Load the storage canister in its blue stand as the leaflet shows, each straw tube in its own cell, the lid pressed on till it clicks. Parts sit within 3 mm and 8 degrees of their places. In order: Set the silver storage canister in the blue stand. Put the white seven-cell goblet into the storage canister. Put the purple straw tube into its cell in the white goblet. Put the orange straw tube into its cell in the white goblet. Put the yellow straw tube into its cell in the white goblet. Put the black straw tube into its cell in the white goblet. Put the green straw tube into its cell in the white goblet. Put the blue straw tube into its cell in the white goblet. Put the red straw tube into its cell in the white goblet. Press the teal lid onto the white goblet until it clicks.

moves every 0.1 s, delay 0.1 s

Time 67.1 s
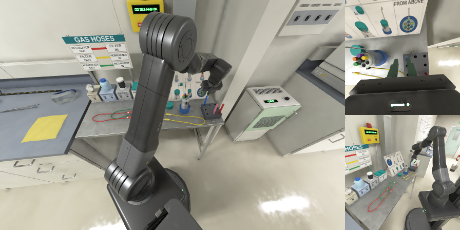C551 R555629396495594534599501512022e497526322

R504502500
hold
hold
R499499500
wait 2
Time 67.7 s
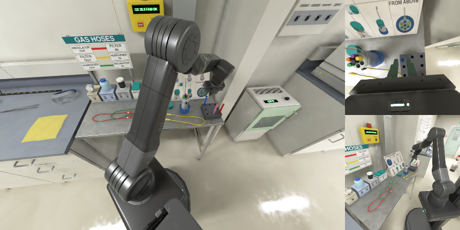C551 R557630397496594534599500511022e499527323

hold
R499506500
R499511500
R499511500
R499507499
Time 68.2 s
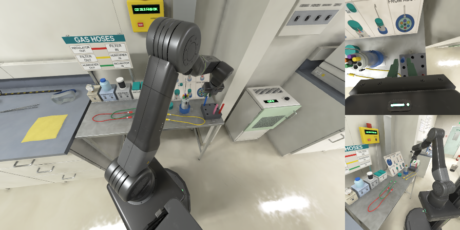C551 R557633397496594534599500511022e500528324

R499503499
hold
R499499500500500499478
hold
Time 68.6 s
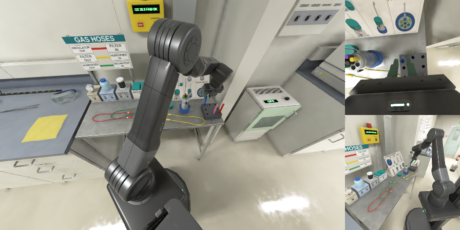C551 R557634397496594534599500511022e500529325

hold
hold
hold
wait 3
R499486499
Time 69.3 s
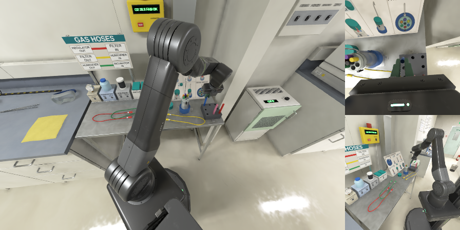C551 R557634397496594534599500511010e500529325

R499471499
R498457499
R495450499
R486448498
